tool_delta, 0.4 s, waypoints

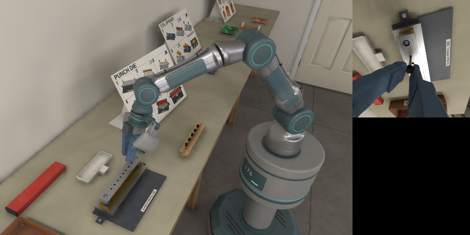R -120 699 696, -21 95 -22, 59 -6 -81, 10. Base. Camera 820, 4 60 80, 100 -6 0

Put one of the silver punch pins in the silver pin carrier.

R502499509500500500490
